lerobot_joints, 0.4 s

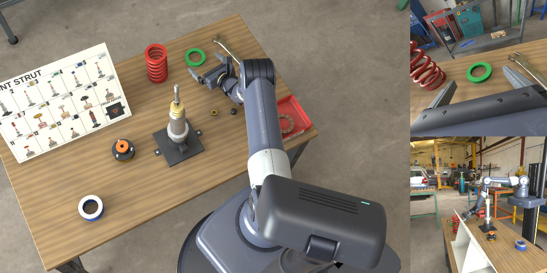R joints 35 94 60 140 47 17, 665 -294 41, 92 -7 -38, -8 -100 1, 110. Torso joints 541. Base. Camera -39 360 1584, 28 -28 -92, -64 -77 4
{"j1.pos": 34.9, "j2.pos": 93.9, "j3.pos": 60.2, "j4.pos": 140.0, "j5.pos": 46.6, "j6.pos": 17.0, "grip.pos": 100, "t1.pos": 540.9, "forward.pos": 0.0, "left.pos": 0.0, "turn_left.pos": 0.0}

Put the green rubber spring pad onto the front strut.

{"j1.pos": 32.0, "j2.pos": 99.7, "j3.pos": 46.8, "j4.pos": 138.3, "j5.pos": 39.9, "j6.pos": 22.7, "grip.pos": 100, "t1.pos": 540.9, "forward.pos": 0.0, "left.pos": 0.1, "turn_left.pos": 0.0}
